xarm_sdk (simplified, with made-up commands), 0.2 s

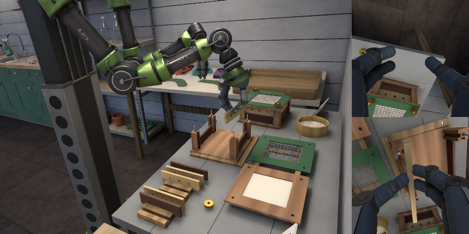R 608 -63 205, -12 3 -99, -92 38 13, 1, tips 0 -9 144, 12 9 146, -12 9 146. L 405 399 203, 0 0 -100, 8 100 0, 41, tips 0 30 145, 12 -29 146, -12 -29 146. Base. Camera 715 -913 565, -32 86 -40, 95 31 -10
right.set_servo_cartesian([607.9, -63.0, 205.0, 172.8, -1.0, -112.2])
right.set_gripper_position(9)
right.move_thumb(0.0, -9.4, 143.6)
right.move_index(11.5, 9.2, 145.7)
right.move_middle(-11.5, 9.1, 145.8)
left.set_servo_cartesian([404.8, 398.8, 203.3, -179.9, -0.1, 175.6])
left.set_gripper_position(278)
left.move_thumb(0.0, 29.7, 145.3)
left.move_index(11.5, -28.5, 146.4)
left.move_middle(-11.5, -28.6, 146.3)
base.move(0.0, 0.0, 0.0)

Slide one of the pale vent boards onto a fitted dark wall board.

right.set_servo_cartesian([625.8, -31.6, 189.2, 172.5, -0.4, -105.2])
right.set_gripper_position(0)
right.move_thumb(0.0, 17.5, 126.9)
right.move_index(11.5, -13.4, 134.1)
right.move_middle(-11.5, -13.9, 133.9)
left.set_servo_cartesian([404.7, 399.0, 203.3, -179.9, 0.0, 175.6])
left.move_thumb(0.0, 29.8, 145.3)
left.move_index(11.5, -28.6, 146.3)
left.move_middle(-11.5, -28.8, 146.2)
